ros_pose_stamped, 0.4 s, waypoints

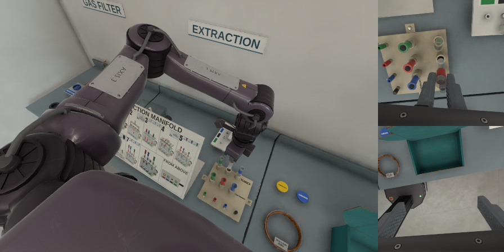R 352 -487 477, 0 0 -100, 0 -100 0, 110. L 454 78 154, 0 0 -100, 100 -10 0, 15. Base. Head 36 52. Camera 117 42 726, 50 36 -79, 59 -81 0
right_pose: {position: {x: 0.3517, y: -0.4867, z: 0.4772}, orientation: {x: -1.000, y: 0.000, z: 0.001, w: 0.001}}
right_gripper: {position: 0.1100}
left_pose: {position: {x: 0.4545, y: 0.0780, z: 0.1538}, orientation: {x: 0.740, y: 0.672, z: 0.001, w: 0.002}}
left_gripper: {position: 0.0154}
base: {forward: 0.0000, left: 0.0000, turn_left: 0.000}
head: {pan: 0.628, tilt: 0.907}

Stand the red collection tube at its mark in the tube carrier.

right_pose: {position: {x: 0.3517, y: -0.4879, z: 0.4766}, orientation: {x: -1.000, y: 0.000, z: 0.000, w: 0.001}}
left_pose: {position: {x: 0.4557, y: 0.1302, z: 0.2303}, orientation: {x: 0.741, y: 0.671, z: 0.001, w: 0.001}}
left_gripper: {position: 0.0107}
base: {forward: 0.0002, left: -0.0006, turn_left: 0.000}
head: {pan: 0.626, tilt: 0.906}
